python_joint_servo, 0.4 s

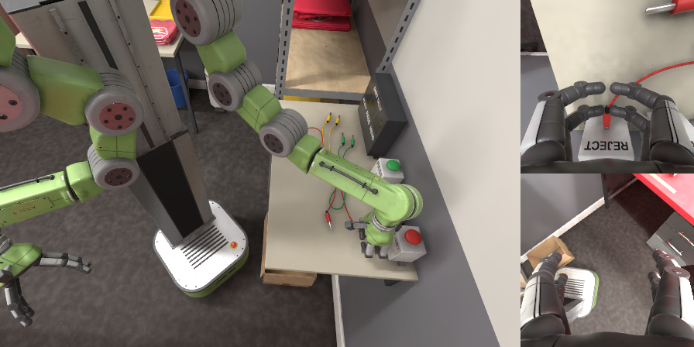R joints 99 -56 66 89 94 -144 51, 193 -391 89, 59 14 -79, 15 -99 -7, 126, tips 18 -74 147, 18 74 147, -18 74 147, -18 -74 147. L joints 12 23 29 41 30 -107 -23, 617 327 31, 7 8 -99, -71 71 1, 5, tips 18 11 131, 18 -10 130, -18 -11 130, -18 11 130. Torso joints 843. Base. Camera 602 -109 776, -42 39 -82, 65 76 2
right.servo_j([1.732, -0.974, 1.147, 1.558, 1.645, -2.518, 0.887])
right.gripper.move(0.126)
right.move_thumb(0.018, -0.074, 0.147)
right.move_index(0.018, 0.074, 0.147)
right.move_middle(-0.018, 0.074, 0.147)
right.move_ring(-0.018, -0.074, 0.147)
left.servo_j([0.209, 0.409, 0.507, 0.709, 0.530, -1.864, -0.402])
left.gripper.move(0.005)
left.move_thumb(0.018, 0.011, 0.131)
left.move_index(0.018, -0.010, 0.130)
left.move_middle(-0.018, -0.011, 0.130)
left.move_ring(-0.018, 0.011, 0.130)
torso.move(0.843)
base.move(0.000, 0.000, 0.000)

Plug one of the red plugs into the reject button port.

right.servo_j([1.723, -0.978, 1.142, 1.568, 1.636, -2.508, 0.887])
left.servo_j([0.225, 0.502, 0.439, 0.644, 0.507, -1.811, -0.441])
left.gripper.move(0.000)
left.move_thumb(0.018, 0.001, 0.123)
left.move_index(0.018, 0.006, 0.120)
left.move_middle(-0.018, 0.006, 0.119)
left.move_ring(-0.018, -0.006, 0.120)
